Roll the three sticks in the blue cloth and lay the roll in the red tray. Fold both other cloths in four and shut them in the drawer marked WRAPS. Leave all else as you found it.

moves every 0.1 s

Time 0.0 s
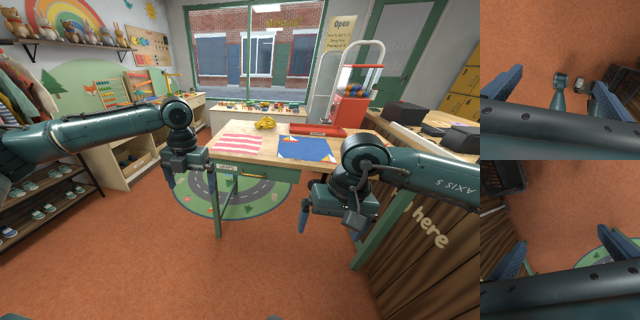C532 R550588309500600500402500518110e615542272 L464578337500600501598501482110e397533304 E510531

hold
R500498500 L500498500
R500494500e500494500 L500494500e500494500
R500488500e500488500 L500488500e500487500
R500483500e500482500 L500482500e500482500
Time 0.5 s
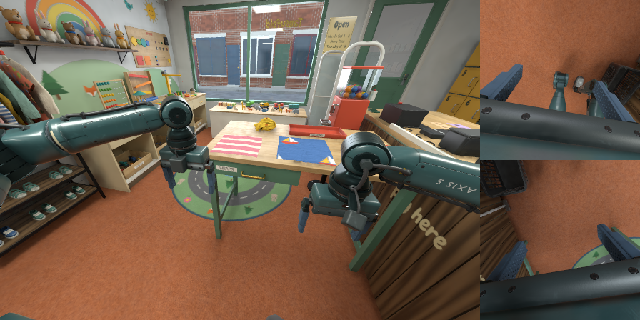C532 R550588309500600500402500518110e615543272 L464577337500600501598501482110e397534304 E510531

R500478500e500479500 L500478500e500479500
R500473500e500476500 L500474500e501477500
R500477500e500479500 L500477500e501480500
R500482500e500483500 L500482500e500483500
R500484500e500483500 L500484500e500483500
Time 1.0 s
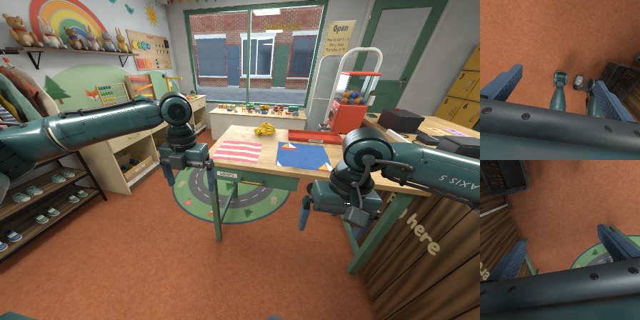C532 R550586309500600500402500518110e615542272 L464575337500600501598501482110e397533304 E510531

R500483500e500483500 L500483500e500483500
R500484500e500484500 L500484500e500484500
R500484500e500484500 L500484500e500484500
R500485500e500484500 L500485500e500484500
R500484500e500484500 L500484500e500484500
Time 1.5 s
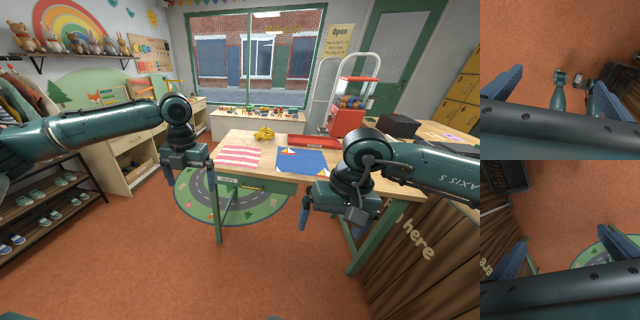C532 R550586309500600500402500518110e615542272 L464575337500600501598501482110e397533304 E510531

R500484500e500484500 L500484500e500484500
R500484500e500484500 L500484500e500484500
R500483500e500484500 L500483500e500483500
R500483500e500484500 L500483500e500483500
R500484500e500484500 L500484500e500484500
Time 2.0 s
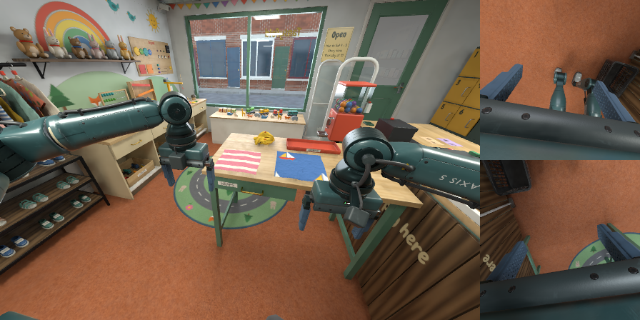C532 R550586309500600500402500518110e615542272 L464575337500600501598501482110e397533304 E510531

R500485500e500484500 L500485500e500485500
R500486500e500485500 L500486500e500485500
R500485500e500485500 L500485500e500485500
R500485500e500485500 L500485500e500485500
R500485500e500485500 L500485500e500485500
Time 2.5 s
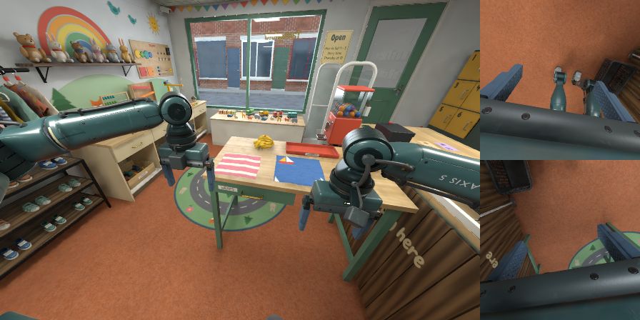C532 R550586309500600500402500518110e615542272 L464575337500600501598501482110e397533304 E510531

R500486500e500485500 L500486500e500485500
R500490500e500487500 L500490500e499487500
Re500492500 L500496500e499492500
hold
R500500500
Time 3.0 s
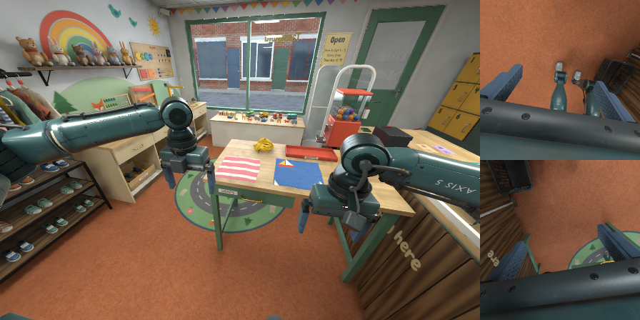C532 R550588309500600500402500518110e615542272 L464578337500600500598500482110e397533304 E510531

hold
hold
B501500500
B507498500
B515495499
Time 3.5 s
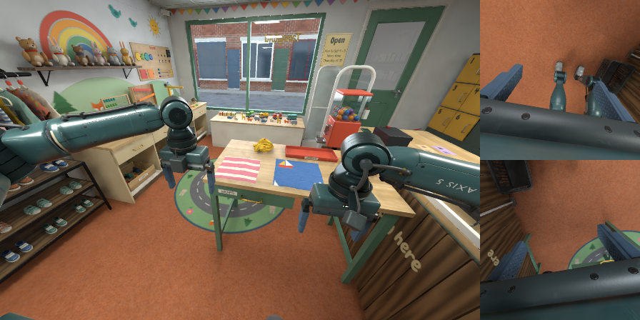C531 R550588309500600500402500518110e615542271 L464577337500600501598500482110e397533304 E510531

B519493499
B513495500
hold
B500500500
B501500500
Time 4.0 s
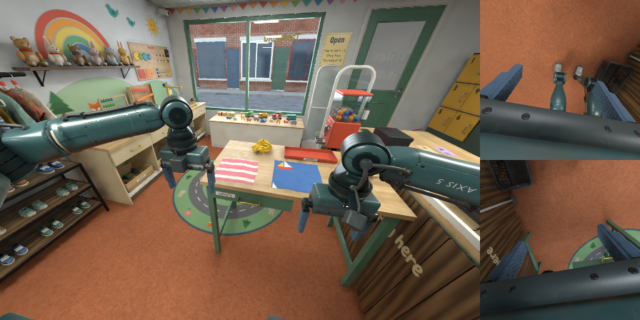C531 R550588309500600500402500518110e615542272 L464577337500600501598500482110e397533304 E510531

B502500500
B504499500
B505498499
B506498499
B506498500
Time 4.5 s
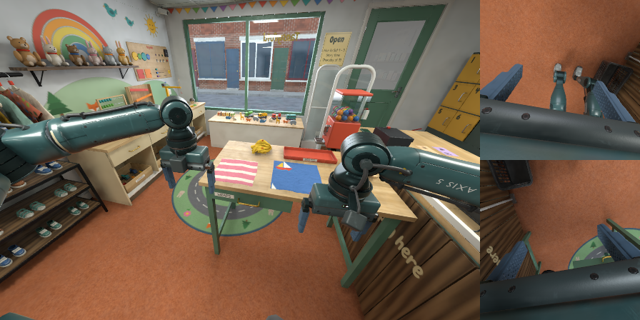C532 R550588309500600500402500518110e615542272 L464577337500600501598501482110e397533304 E510531

B507498500
B507497500
B508497500
B509497500
B509497499
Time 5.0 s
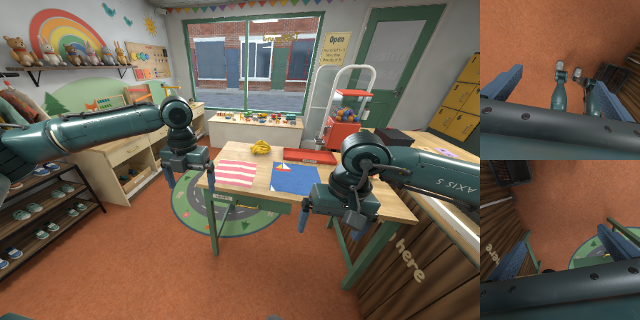C532 R550588309500600500402500518110e615542271 L464577337500600501598501482110e397533303 E510531

B509497499
B510497500
B510497500
B510497500
B510496500
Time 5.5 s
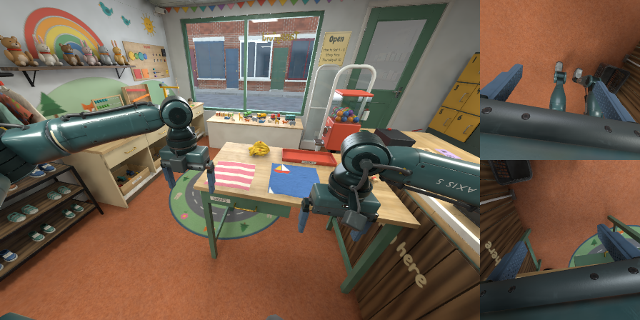C532 R550588309500600500402500518110e615542271 L464577337500600501598501482110e397533303 E510531

B510496500
B510497499
B510497499
B510497500
B510496500
